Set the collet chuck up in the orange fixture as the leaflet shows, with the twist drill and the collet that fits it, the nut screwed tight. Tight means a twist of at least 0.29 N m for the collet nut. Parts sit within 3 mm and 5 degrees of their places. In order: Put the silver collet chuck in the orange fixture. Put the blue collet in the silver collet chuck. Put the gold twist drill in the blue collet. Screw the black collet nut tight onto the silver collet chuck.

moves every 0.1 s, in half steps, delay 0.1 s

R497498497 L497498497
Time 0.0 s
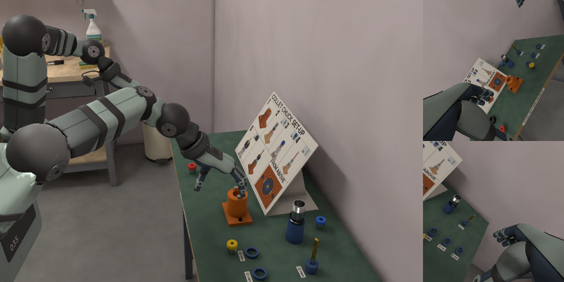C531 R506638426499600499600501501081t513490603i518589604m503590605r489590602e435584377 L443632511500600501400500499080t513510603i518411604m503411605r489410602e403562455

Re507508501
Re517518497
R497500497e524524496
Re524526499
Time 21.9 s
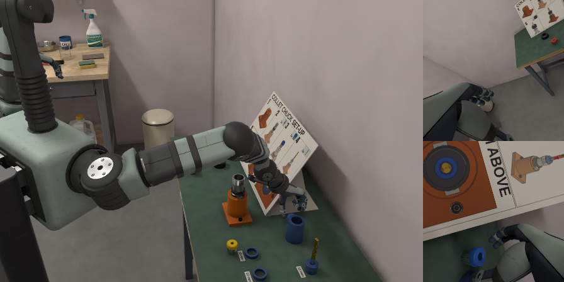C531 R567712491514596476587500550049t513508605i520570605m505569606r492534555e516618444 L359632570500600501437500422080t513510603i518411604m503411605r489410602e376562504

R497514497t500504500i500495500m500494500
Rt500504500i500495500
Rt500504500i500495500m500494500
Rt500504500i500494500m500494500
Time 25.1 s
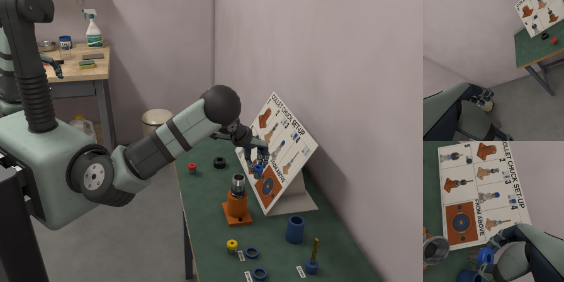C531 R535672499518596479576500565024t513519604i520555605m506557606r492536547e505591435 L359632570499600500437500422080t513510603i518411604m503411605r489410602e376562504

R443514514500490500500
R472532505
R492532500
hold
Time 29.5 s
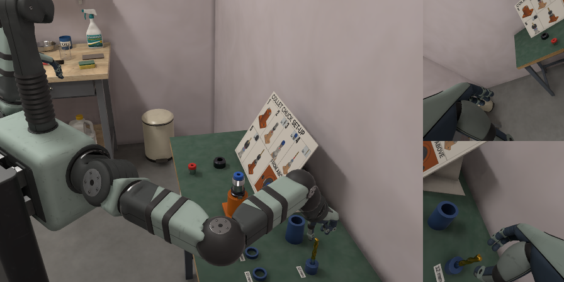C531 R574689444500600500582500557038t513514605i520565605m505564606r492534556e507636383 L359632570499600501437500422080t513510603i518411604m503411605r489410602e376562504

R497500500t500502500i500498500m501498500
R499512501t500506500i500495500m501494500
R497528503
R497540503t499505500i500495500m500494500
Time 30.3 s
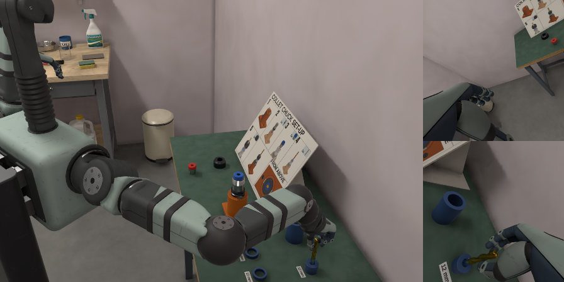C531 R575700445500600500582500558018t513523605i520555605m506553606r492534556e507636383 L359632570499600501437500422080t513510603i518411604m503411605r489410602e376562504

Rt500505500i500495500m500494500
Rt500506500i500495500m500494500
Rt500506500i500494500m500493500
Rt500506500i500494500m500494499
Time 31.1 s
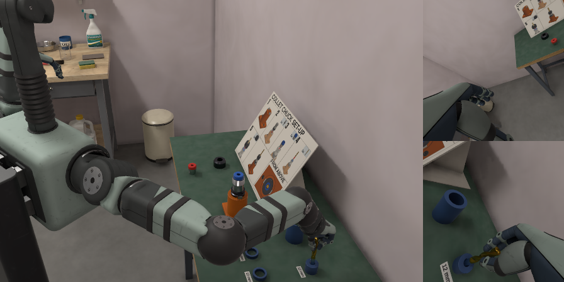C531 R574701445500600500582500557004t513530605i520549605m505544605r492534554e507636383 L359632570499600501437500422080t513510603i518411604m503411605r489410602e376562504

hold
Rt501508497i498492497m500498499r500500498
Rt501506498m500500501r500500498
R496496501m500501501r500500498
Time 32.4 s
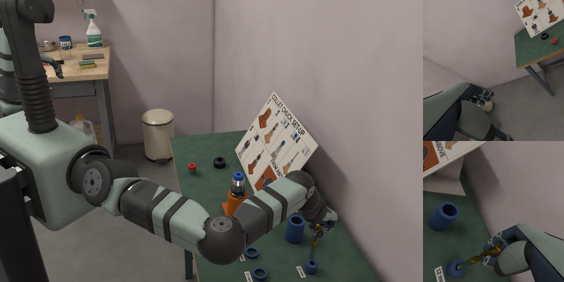C531 R574687446500600500582500557002t513531604i520549606m505542604r492535548e507635383 L359632570499600501437500422080t513510603i518411604m503411605r489410602e376562504

R446418556t501510497
R435436567499496501500i498490496
R430442575500496500500
R427446574
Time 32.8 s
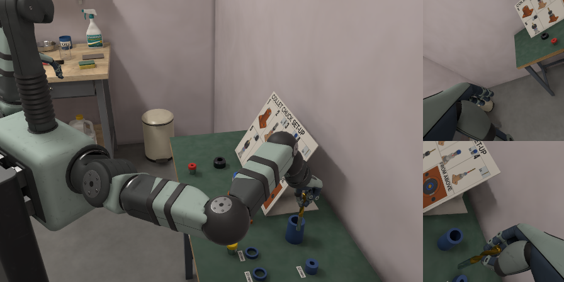C531 R561670461500600500580500559001t512532604i520549605m505542604r492536547e509623388 L359632570499600501437500422080t513510603i518411604m503411605r489410602e376562504

R427448574500496500500i498491497
R427448577
R427448577501496501500
R426448576i498489496
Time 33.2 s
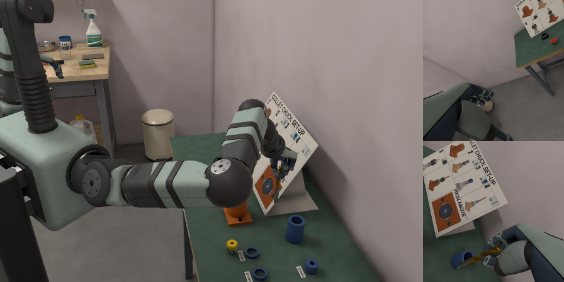C531 R548661475500600500579500561001t512532604i520550606m505542605r492536547e510612395 L359632570499600501437500422080t513510603i518411604m503411605r489410602e376562504

R427446574500496500500e492434566
R429446576
R429454576500496500500
R433482569
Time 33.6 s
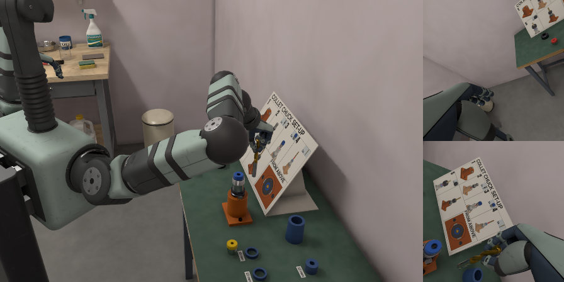C531 R531649494500600499578500563001t512532604i520549606m505542605r492536547e507594413 L359632570499600501437500422080t513510603i518411604m503411605r489410602e376562504

R442510560503498500500
R463532537503498500500
R487540513
R499528499
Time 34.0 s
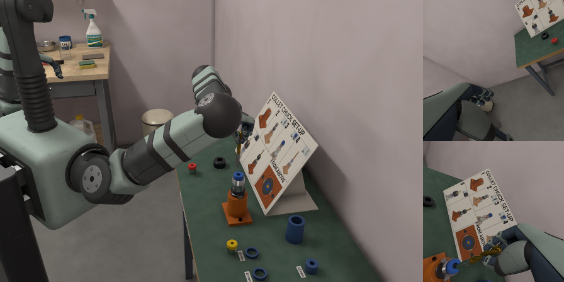C531 R523653503500600500577500564001t512532604i520549606m505542605r492536547e506590421 L358632571500600500437500422080t513510603i518411604m503411605r489410602e376562504

hold
hold
hold
hold
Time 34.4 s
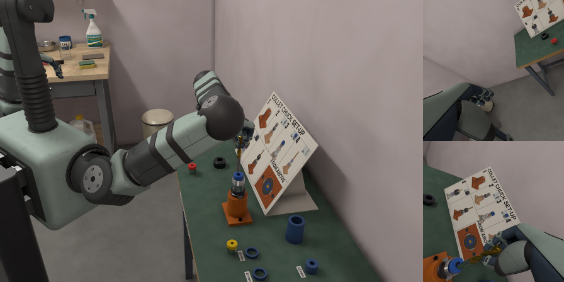C531 R523656503500600500577500564001t512532604i520549606m505542605r492536547e507592422 L359632570499600501437500422080t513510603i518411604m503411605r489410602e376562504

R500500497506500497500
R500504497509500494500
R500508497t503510497
R500510497
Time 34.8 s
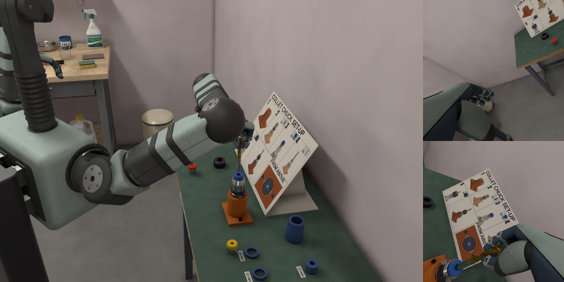C531 R523657503502600504577495564001t512532604i520549606m505542605r492536547e507593420 L359632570500600500437500422080t513510603i518411604m503411605r489410602e376562504

R499510499
R499506499
R497504497
R497504497
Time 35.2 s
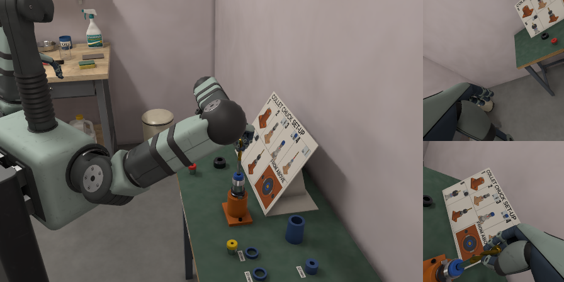C531 R523659503502600504577495564001t512532604i520549606m505542605r492536547e508594421 L359632570499600500437500422080t513510603i518411604m503411605r489410602e376562504

R499506499
R499506499
R499506499
R499508499
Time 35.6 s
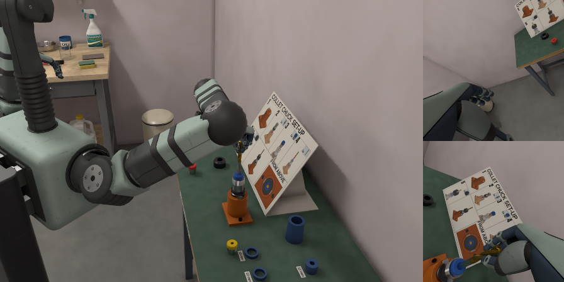C531 R523660503502600504577496564001t512532604i520549606m505542605r492536547e508594421 L359632570499600501437500422080t513510603i518411604m503411605r489410602e376562504

R497510497
R497510497
R499508499
R499508499
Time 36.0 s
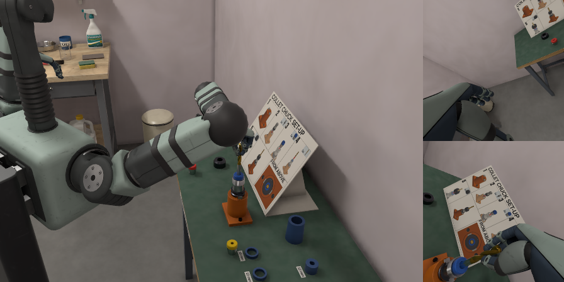C531 R523663502502600504577496564001t512532604i520549606m505542605r492536547e509595421 L359632570499600501437500422080t513510603i518411604m503411605r489410602e376562504

R497510500
R497510500e507512501
R497510497
R499510499
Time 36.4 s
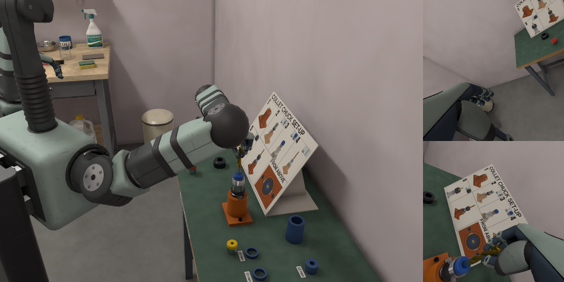C531 R523665503502600504577495564001t512532604i520549606m505542605r492536547e509596422 L359632570500600500437500422080t513510603i518411604m503411605r489410602e376562504

R499510499
R499510499t503508497i498491496
R497510497t503506498i498492497m501501501
R499510499
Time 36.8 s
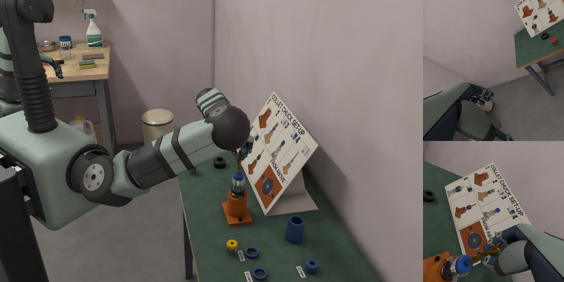C531 R523668503502600504577495564001t512532604i520549605m505542605r492536547e510598422 L359632570499600501437500422080t513510603i518411604m503411605r489410602e376562504

R499510499
R499506499t502507498m500502501
hold
hold
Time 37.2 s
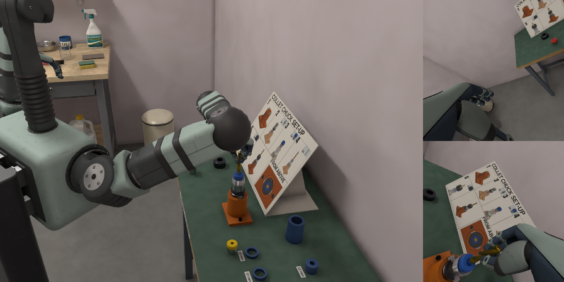C531 R523669503502600504577495564002t513531604i520549606m505542605r492536547e511598422 L359632570499600501437500422080t513510603i518411604m503411605r489410602e376562504

R499500499
hold
R499502499
R500504497
hold
Rt501509497i498491497m500501500
Rt501510497i498490497m500500499
Ri498490496
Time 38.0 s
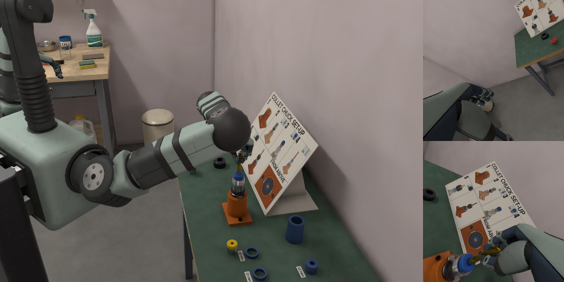C531 R523670502503600504577495564002t513531604i520549606m505543605r492536547e511599422 L359632570500600501437500422080t513510603i518411604m503411605r489410602e376562504

R499502499500498500500t501506498i499494498
Rt501500500i500499500m500500501
R499502499500498500500t500499500i500501500m500501501
R499502499500496500500t500499500
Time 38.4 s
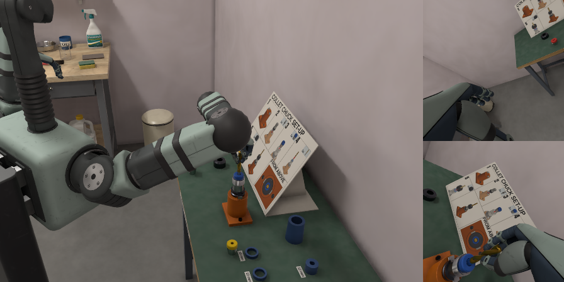C531 R523670503503600505576495565003t513531604i521550606m505542605r492536547e511599422 L359632570500600501437500422080t513510603i518411604m503411605r489410602e376562504

R499488499t500499500i499501500m500502501
R499460499499498501500t500499500i500501500m500503500
R497430503499500504500t500496500i500505500m500506500
R493408513499502507500t500491500i500507500m500512500r500499503
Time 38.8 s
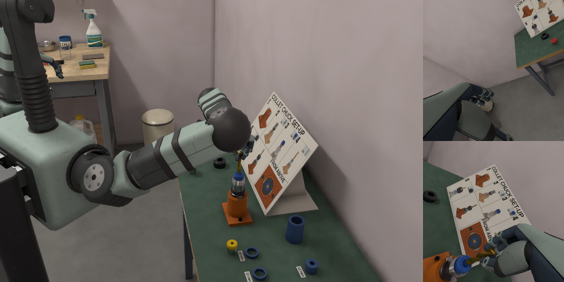C531 R524662503501600504575497566008t513528605i520552606m505546605r492536547e509596420 L359632570499600500437500422080t513510603i518411604m503411605r489410602e376562504

R491428534503504509500t500490499i500510499m500514500r500499504
R485486565510508513500t500489500i500510500m500514500r500499505
R484542586514510514500t500489500i500511500m500513500r500499505
R485566590517510514500t500488500i500511500m500512500
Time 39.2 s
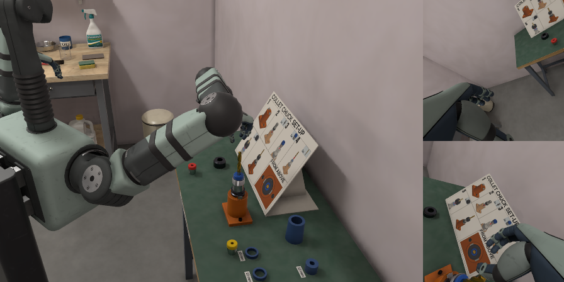C531 R521656513494599508578500563032t513517604i520563605m505560605r492534552e507592426 L358632570500600501437500422080t513510603i518411604m503411605r489410602e376562504

R484572586518510513500t500488500i500511500m500512500e514542571
R481570583520510511500t500488500i500511500m500511500r500500501e512550572
R481570583520510511500t500488500i500511500m500511500
R481570583520510511500m500508500
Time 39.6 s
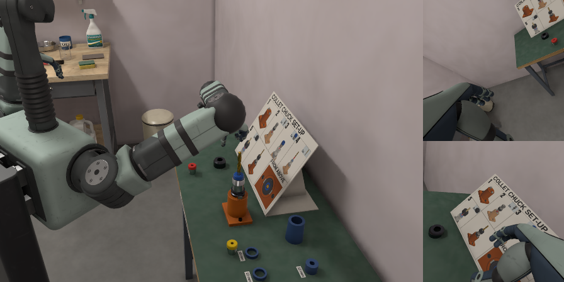C531 R518671533485597521582500557060t513503605i520577606m505575605r492534555e509600442 L359632570499600500437500422080t513510603i518411604m503411605r489410602e376562504

R482572585518510510500
R482572585518510510500t500499500i499500500
R481572586521512510500
R482572585521512510500
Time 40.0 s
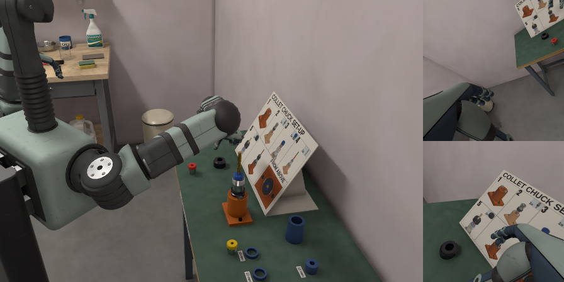C531 R514687552479591535586500551072t513497604i520582606m505581605r492534555e508611458 L359632570499600501437500422080t513510603i518411604m503411605r489410602e376562504

R482572582520510509500
R484576578520510509500
R485574562516508507500
R491568540510504504500
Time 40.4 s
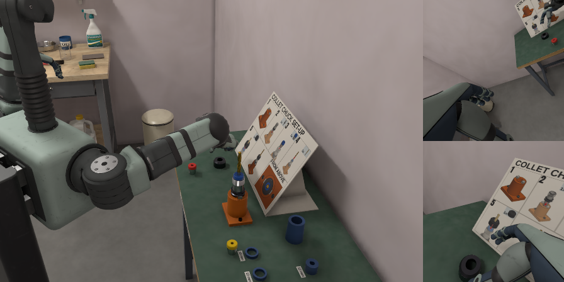C531 R510703570476584549590501544072t513497605i520581606m505581605r492534555e502627472 L358632570500600501437500422080t513510603i518411604m503411605r489410602e376562504

R496550518507502501500
R500524503
hold
hold
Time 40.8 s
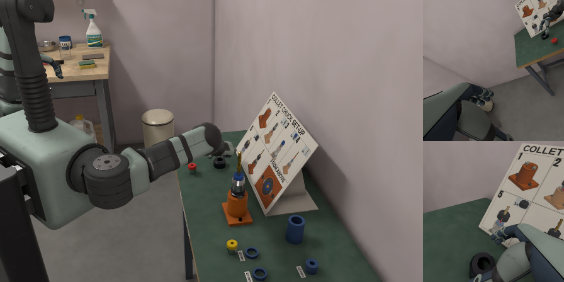C531 R510711574475582552591500542072t512497605i520581606m505581605r492534555e498637477 L358632570500600500437500422080t513510603i518411604m503411605r489410602e376562504

hold
hold
hold
hold
hold
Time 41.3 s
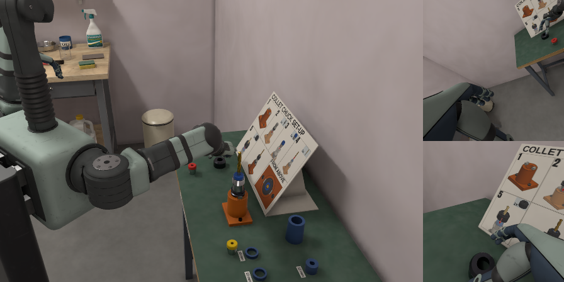C531 R510711574476582552591500542072t512497605i520581606m505581605r492534555e498637477 L358632570500600500437500422080t513510603i518411604m503411605r489410602e376562504

R500518497t500503500i500498500m500497500
R500540500t500505500i500496500m500495500
R500546500m500495500
R500534500t500504500i500497500m500495500
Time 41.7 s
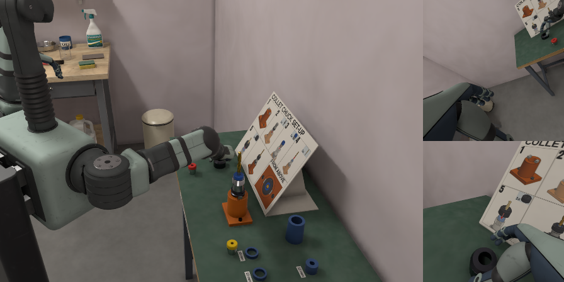C531 R510717575475582552591500542065t513501605i519578606m505578605r492534555e497640478 L358632570500600500437500422080t513510603i518411604m503411605r489410602e376562504

R500518497t500504500i500497500m500495500
Rt500505500i500497500m500495500
Ri500497500m500495500
Rt500504500i500497500m500495500
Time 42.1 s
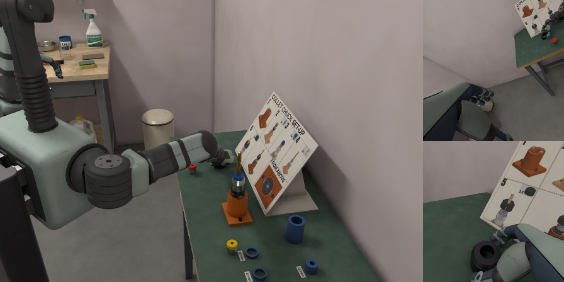C531 R510721575475582552591500543056t513505605i519575606m505572605r492534555e495644479 L358632570500600500437500422080t513510603i518411604m503411605r489410602e376562504

Rt500504500i500497500m500495500
Rt500504500i500496500m500495500
Rt500504500m500495500
Rt500499500i501496500m501500500
Ri501496500m500501500
